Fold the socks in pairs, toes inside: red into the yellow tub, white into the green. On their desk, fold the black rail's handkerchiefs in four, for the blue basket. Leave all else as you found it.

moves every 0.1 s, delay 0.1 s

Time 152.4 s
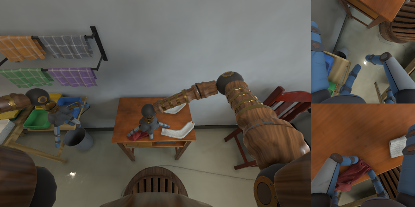C554 R487713341497600499523500403049t500467679i646500658m500535679r354500657e582600350 L369680339508600498596492472028t500524679i646500657m500476679r356500660e326557260 E500554

Rt500504500m500496500
Rt500504500m500495500
R499502501t500504500m500495500
Rt500504500m500495500
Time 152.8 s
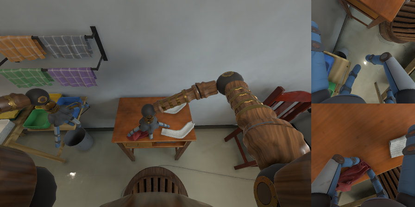C554 R487713341497600499524500403039t500471679i646500658m500530679r354500657e582600350 L369680339508600498596492472028t500524679i646500657m500476679r356500660e326557260 E500554

Rt500504500m500495500
R499503501t500504500m500495500
Rt500504500m500495500
Rt500504500m500495500
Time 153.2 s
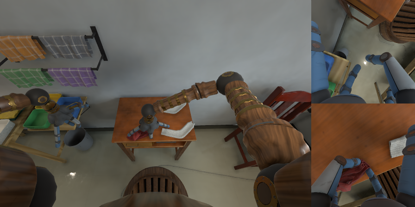C554 R487713341497600499523500403029t500476679i646500658m500524679r354500657e582600350 L369680339508600498596492472028t500524679i646500657m500476679r356500660e326557260 E500554

R500502501t500504500m500495500
Rt500504500m500495500
Rt500504500m500495500
Rt500505500m500495500
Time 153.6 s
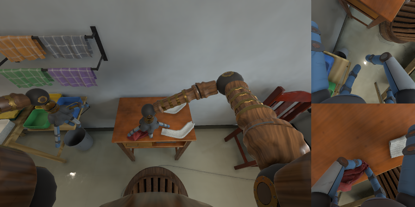C554 R487713341497600499523500403018t500481679i646500658m500519679r354500657e582600350 L369680339508600498596492472028t500524679i646500657m500476679r356500660e326557260 E500554

Rt500505500m500495500
Rt500505500m500495500
Rt500505500m500495500
Rt500505500m500494500
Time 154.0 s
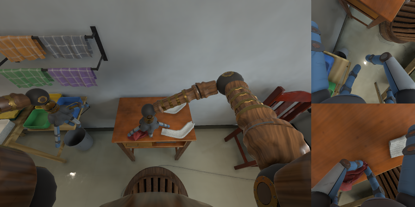C554 R487713341497600499523500403008t500487679i646500658m500514679r354500657e582600350 L369680339508600498596492472028t500524679i646500657m500476679r356500660e326557260 E500554

Rt500506499m500494499
Rt500507499m500492499
R499503502t500505497m500493496r500500501
Rt500509495i496500503m499488493r503500503
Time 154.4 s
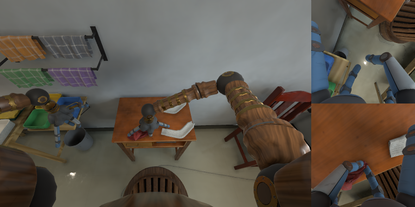C554 R487713341497600499523500403004t500489681i646500658m501512681r354500657e582599351 L369680340508600498596492472028t500524679i646500657m500476679r356500660e326557260 E500554

R499503501t500511495i492500506m499486493r508500506
Ri492500506r508500506
Rt500510495i492500506r508500506
Ri492500506r508500506
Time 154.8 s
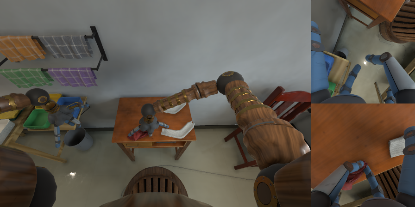C554 R487713341497600499523500403003t500489681i639500663m501512681r361500663e582599350 L369680340508600498596492472028t500524679i646500657m500476679r356500660e326557260 E500554

Rt500511494i492500505r508500505
Ri492500505r508500505
Ri492500505r508500505
Ri493500504
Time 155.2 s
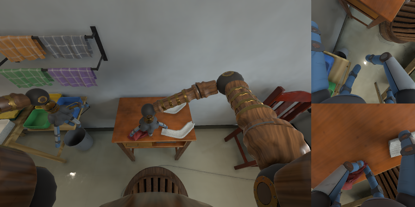C554 R487713341497600499524500403003t500489681i630500669m501512681r370500669e582599350 L369680339508600498596492472028t500524679i646500657m500476679r356500660e326557260 E500554

R499502501i493500504r506500503
Rr505500503
R499503501
hold
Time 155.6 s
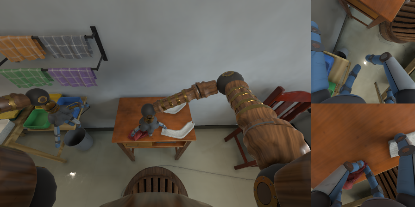C554 R487713341497600499524500403003t500489681i622500674m501512681r377500673e582599350 L369680339508600498596492472028t500524679i646500657m500476679r356500660e326557260 E500554

hold
hold
R499502501
hold
hold
R499503501
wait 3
R499502501
hold
hold
R499498501
R499494500
R498492500500501500500
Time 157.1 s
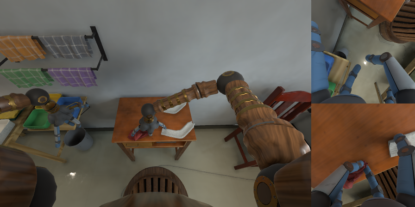C554 R487712341497600499523500403003t500489681i621500674m500512682r379500674e582599350 L369680339508600498596492472028t500524679i646500657m500476679r356500660e326557260 E500555

R497491500
R496490500500501500500
R496491500
R495491500500502499500
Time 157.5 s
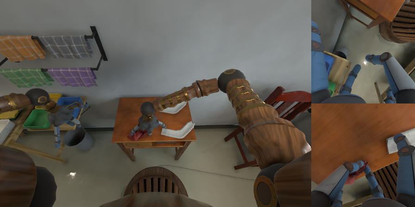C554 R486707341497600500522500402003t500489681i621500674m501512682r379500674e582597351 L369680339508600498596492472028t500524679i646500657m500476679r356500660e326557260 E500554

R493490500500502498500
R491490500500502497500
R490491500500502496500
R488493499500503496500
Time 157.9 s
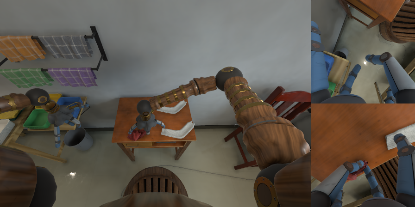C554 R483702340500600500519500402003t500489681i621500674m501512682r379500674e579595352 L369680339508600498596492472028t500524679i646500657m500476679r356500660e326557260 E500554

R488494499501503496500
R487495500501502496500
R486496500501502496500
R485496499500503496500
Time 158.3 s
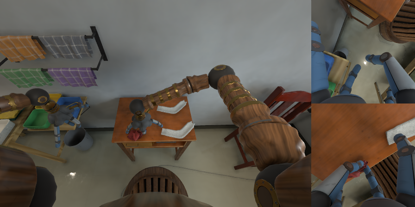C554 R479699340506600501515500401003t500489681i621500674m501512682r379500674e571594354 L369680339508600498596492472028t500524679i646500657m500476679r356500660e326557260 E500555

R484497499500503496500
R484499500501503495500
R484500500501503496500e476497501
R484501500500503497500
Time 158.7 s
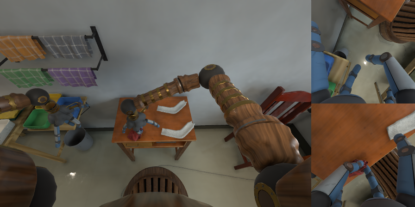C554 R472698339513599501511500401003t500489681i621500674m501512682r379500674e560594355 L369680339508600498596492472028t500524679i646500657m500476679r356500660e326557260 E500555

R485503500500502497500
R485505500500502497500
R486506500501503498500
R486507500501503498500
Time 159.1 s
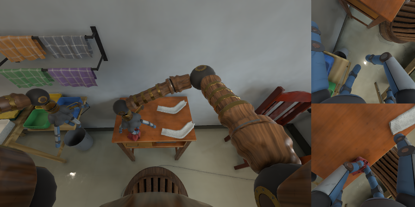C554 R466699339517599501507500400003t500489681i621500674m501512682r379500674e551594355 L369680339508600498596492472028t500524679i646500657m500476679r356500660e326557260 E500555

R487508500500502498500
R488508500500502498500
R488507500500502498500
R489507501
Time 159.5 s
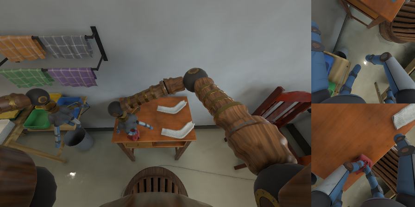C554 R461701338520598501503500400003t500489681i621500674m501512682r379500674e543597353 L369680339508600498596492472028t500524679i646500657m500476679r356500660e326557260 E500554

R489508501
R490508501
R491508500500501501500
R492508500e494501499
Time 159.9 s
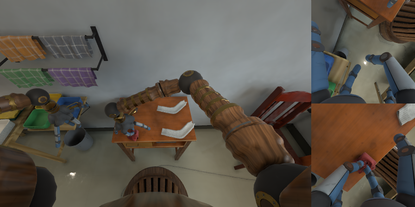C554 R457704338521598500502500400003t500489681i621500674m501512682r379500674e538599352 L369680339508600498596492472028t500524679i646500657m500476679r356500660e326557260 E500554

R493508500
R495505501
hold
hold
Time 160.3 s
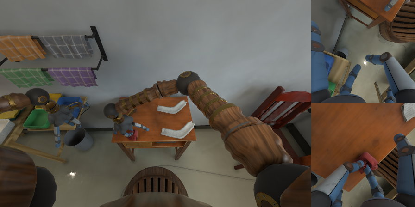C554 R455706338520598500501500400003t500489681i621500674m501512682r379500674e535599351 L369680339508600498596492472028t500524679i646500657m500476679r356500660e326557260 E500555

hold
R498501501t500510495m499487493
R497501501t500502497i507500496m499496495r493500496
R496500500t500487500i516500490m499512499r484500490
R495499500t500480498i516500490m499520499r484500490
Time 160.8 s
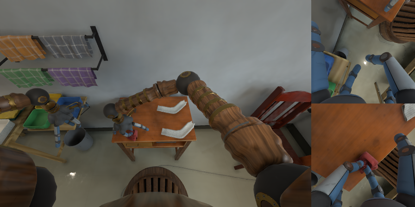C554 R454706338520598500501500400005t500489681i624500673m501513681r376500673e535599351 L369680339508600498596492472028t500524679i646500657m500476679r356500660e326557260 E500554

R495498501t500480499i516500489m499520499r484500489
R495498502t500489498i511500491m499513499r488500491
R495498501i508500493m499505499
R496497501m500501500
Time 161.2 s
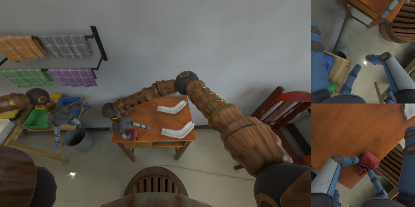C554 R452704338520598500501500400044t500468679i643500660m500531679r356500660e534599351 L369680339508600498596492472028t500524679i646500657m500476679r356500660e326557260 E500554

R497496501
R497495501
R498493501
R499492501
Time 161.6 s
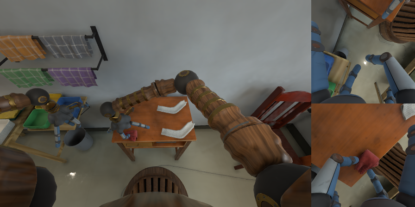C554 R451702338520598500501500400044t500468678i646500657m500532679r355500658e533598351 L369680339508600498596492472028t500524679i646500657m500476679r356500660e326557260 E500554

R499495501
R499499501
hold
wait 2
R501490502500500502500
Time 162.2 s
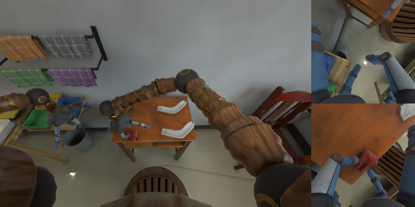C554 R451700338520598500501500400044t500468678i646500657m500532679r355500658e534597351 L369680339508600498596492472028t500524679i646500657m500476679r356500660e326557260 E500554

R502480504500500505500
R504478506500501506500e523487508
R506483506500501506500e524488507
R507488507500502504500
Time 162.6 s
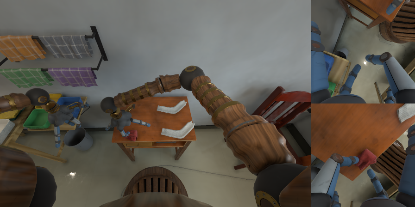C554 R452693339514599501501500400044t500468678i646500657m500532679r354500658e540593354 L369680339508600498596491472028t500524679i646500657m500476679r356500660e326557260 E500555

R509494507500504502500
R512497508499505502500
R515498509499505502500
R519498511500505501500
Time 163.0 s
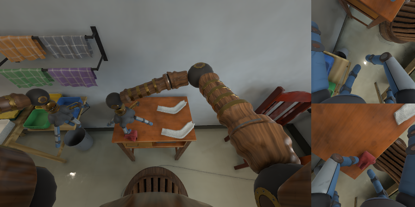C554 R457689342509600500496501400044t500468678i646500657m500532679r354500658e549591355 L369680339508600498596491472028t500524679i646500657m500476679r356500660e326557260 E500554

R522499511500505501500
R525499512500505502500e533496501
R528499513500506502500e536496500
R530499513500506501500e538495499
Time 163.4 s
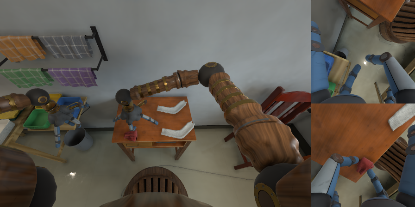C554 R466687346506600500488501401044t500468678i646500657m500532679r354500658e561591356 L369680339508600498596491472028t500524679i646500657m500476679r356500660e326557260 E500554

R532499513500505501500
R533499514500505501500
R534501514500505501500
R534501513500504501500
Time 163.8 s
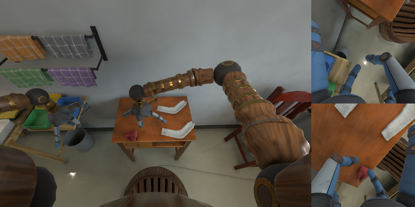C554 R481686352503600500480501402044t500468678i646500657m500532679r354500658e577589354 L369680339508600498596492472028t500524679i646500657m500476679r356500660e326557260 E500554

R534501513500504501500e539494491
R533501513500504501500
R530501512500504501500
R518501508
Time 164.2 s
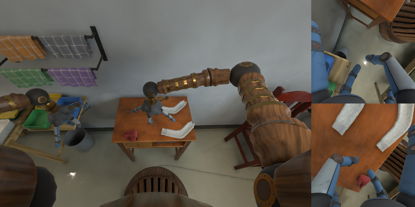C554 R496686357501600500473501404044t500468678i646500657m500532679r354500658e593588350 L369680339508600498596492472028t500524679i646500657m500476679r356500660e326557260 E500554

hold
hold
hold
R506501503 L510502501500496500500t500503500m500497500
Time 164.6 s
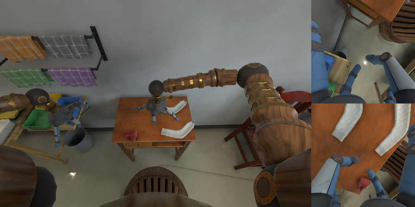C554 R500686359500600500472500404044t500468678i646500657m500532679r354500658e598587348 L369680339508600498596492472028t500524679i646500657m500476679r356500660e326557260 E500554

R515501506500499500500 L521502501500492500500t500508500m500492500
R519502508500498500500 L526502502499491501500
R518502508 L527502502499490501500
R518502508500499500500e518493493 L528503503500490501500
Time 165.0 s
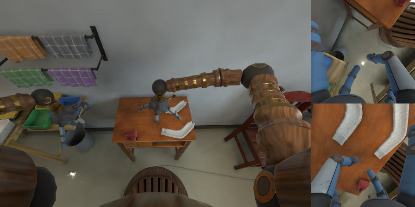C554 R506686361500600500473501404044t500468678i646500657m500532679r354500658e603586347 L376680340508600498598492481040t500530679i646500657m500471679r356500660e326558263 E500555

R518501508500498500500 L528503503500489501500
R519501509 L529503504500489501500
R520502510500499499500 L530503505500489501500
R520503510500498499500 L532504506499489501500
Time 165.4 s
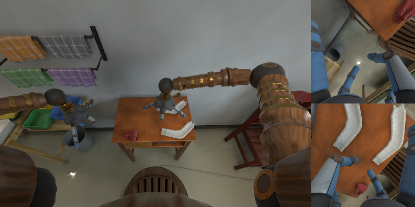C554 R514686364500600501475501403044t500468678i646500657m500532679r354500658e610584344 L389680340506600499600494498044t500532679i646500657m500468679r356500660e327560270 E500554

R520503510499498500500 L532504507499488501500
R520503511499498500500 L533504507500488501500e507518525
R520502511 L533504507500487501500
R519502511500498500500 L533505508500487501500
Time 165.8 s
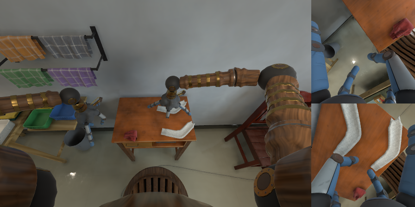C554 R523687368500600500478500402044t500468678i646500657m500532679r354500658e616583340 L403681343504600500599496516044t500532679i646500657m500468679r356500660e330567281 E500555

R519503512500498500500 L534505509500487501500
R518503512500498500500 L535505510500487501500
R518503513e512494493 L535506510499486501500
R518503513500498499500 L535506511499486501500
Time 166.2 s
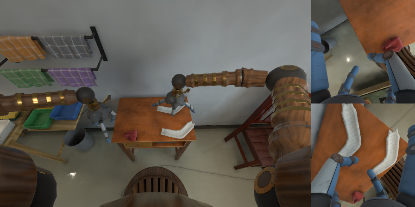C554 R532688372500600500481500402044t500468678i646500657m500532679r354500658e621582337 L419683346502600500593498536044t500532679i646500657m500468679r356500660e335575294 E500555

R517503513500498499500 L535506511500487501500
R516504513500498500500 L535505511500487501500
R516504514500498500500 L535506512500487500500
R516504515500498500500 L535506514500488500500
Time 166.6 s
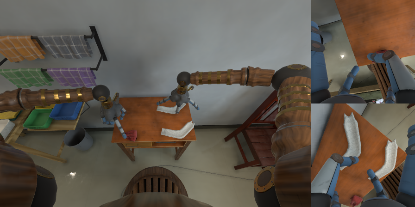C554 R540688378500600500484500401044t500468678i646500657m500532679r354500658e624580335 L434685350500600499583500555044t500532679i646500657m500468679r356500660e344583307 E500554

R516504516 L534507517500489500500
R516504516500499500500 L534507519501489500500e530520529
R516504517501498500500 L534508520501489500500
R515505518501498500500 L534508522501489499500
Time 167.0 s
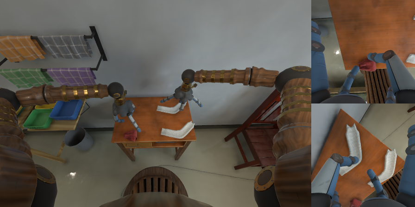C554 R547690384500600499486499401044t500468678i646500657m500532679r354500658e626580333 L450687357500600499572501569044t500532679i646500657m500468679r356500660e355591320 E500554

R514505518500498499500e502500498 L533508523500489499500
R514506517500498499500e501499499 L532508524500489500500
R512506516 L531509524501489500500
R511507515501498500500 L532509523501489500500
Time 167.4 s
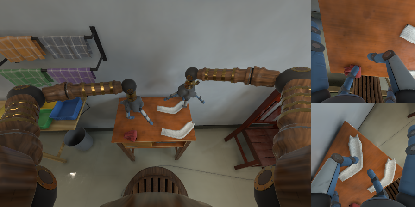C554 R554692392500600499490500401044t500468678i646500657m500532679r354500658e626580332 L465691367500600499559501581044t500532679i646500657m500468679r356500660e369598330 E500554

R509506514 L531509523501489499500
R508506512500498500500 L530508522501490499500
R505506510 L529509521501490500500
R503507508500499500500 L528509520501490500500
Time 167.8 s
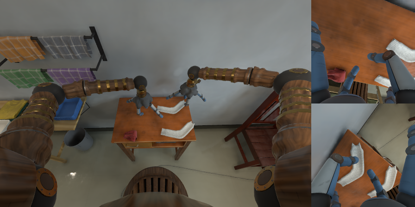C554 R559695398500600500493500400044t500468678i646500657m500532679r354500658e625582332 L479694377500600499545501589044t500532679i646500657m500468679r356500660e383603338 E500554

R501508507501498500500 L528509518501491499500
R498508506 L530509517501493499500
R493507505500499499500 L531509517501495500500e539508512
R489508504500499499500 L531509517501495500500
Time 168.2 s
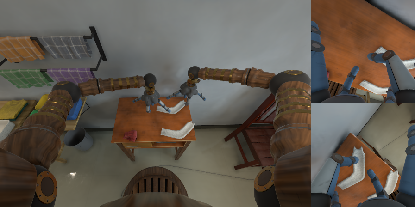C554 R559698401500600500495500400044t500468678i646500657m500532679r354500658e623585333 L492698385500600499532501595044t500532679i646500657m500468679r356500660e398606343 E500554

R486510503501498500500e492505505 L529510515501496499500
R488512502 L523511512501496499500
R491513500500499500500 L515513508501496500500
R495517499500499500500 L507518503
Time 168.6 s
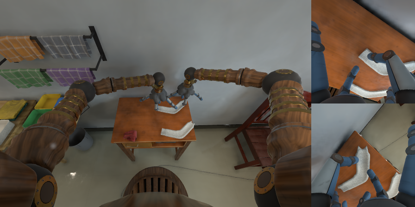C554 R555702403500600500497500400044t500468678i646500657m500532679r354500658e618587336 L505702392500600498525501597044t500532679i646500657m500468679r356500660e412609346 E500555

R498520499 L501521500
R498514499 L499514499501500499500
L499504499
hold
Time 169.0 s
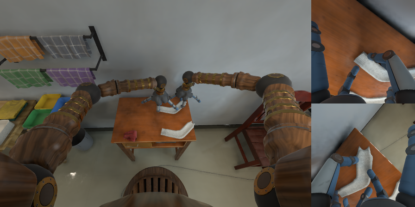C554 R553710403500600500498500400044t500468678i646500657m500532679r354500658e616592336 L507710393500600499523501597044t500532679i646500657m500468679r356500660e416612346 E500555

hold
R500500499 L499500499
hold
R500500499 L499500499
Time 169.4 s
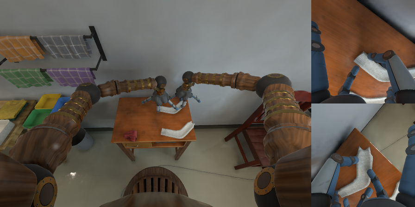C554 R554710403500600500498500400044t500468678i646500657m500532679r354500658e616592336 L507710393500600499523500597044t500532679i646500657m500468679r356500660e416612346 E500555

R500499498 L499499498
hold
hold
R499500499
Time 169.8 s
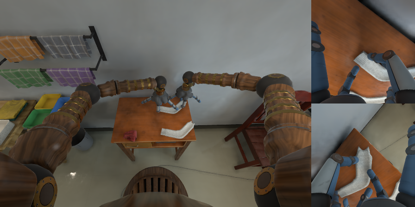C554 R554709403500600500498500400044t500468678i646500657m500532679r354500658e616592336 L507709392500600499523500597044t500532679i646500657m500468679r356500660e416612346 E500554

hold
R499501499 L499501499
R499503499 L499503499
R499505499 L499506499
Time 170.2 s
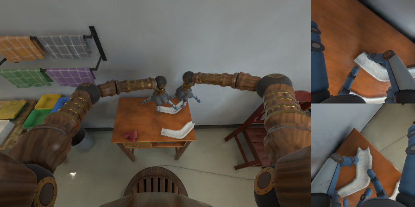C554 R554710403500600500498500400044t500468678i646500657m500532679r354500658e616592336 L507709392500600499523500597044t500532679i646500657m500468679r356500660e416612346 E500554

R499506499 L499506499501499500500
R498506499 L499506499
R498506499 L499506499
R499505498 L499505499
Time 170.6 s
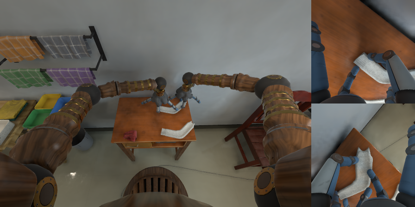C554 R554712403500600500498500400044t500468678i646500657m500532679r354500658e616593336 L507712392500600500522500597044t500532679i646500657m500468679r356500660e416613345 E500554

L499503499
Rt500499501
Rt500502499i499500502m500497499r501500500
R499501500t500504498i495500504m500494497r505500504
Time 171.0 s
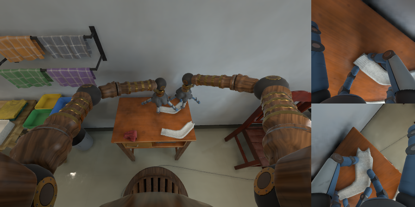C554 R554713403500600500498500400043t500468678i646500657m500530678r354500658e616594336 L507713393500600500522500597044t500532679i646500657m500468679r356500660e417614345 E500554

Rt500505498i492500506m500493497r507500506 Lt500498500m500502500r498500498
R499501500t500507497i492500506m500490496r508500506 Lt500495500m500504500
Rt500506498i492500506m500491497r508500506
R499501499t500505498i492500505m500493497r508500506 Lt500495500m500504500
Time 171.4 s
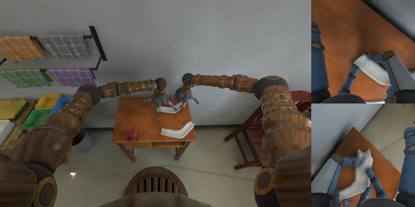C554 R554713403500600500498500400031t500473676i639500663m500524675r361500663e615594336 L507713393500600500522500597041t500530679i646500657m500470679r357500660e417614345 E500554

Rt500504499i492500505m500495498r508500505 Lt500495500m500504500
Ri492500505r508500505 Lt500495500m500504500
Rt500502500i494500504r508500505 Lt500495500m500504500
R500501499t500502500i494500504m500498500r508500505 L499502498t500495500m500504500
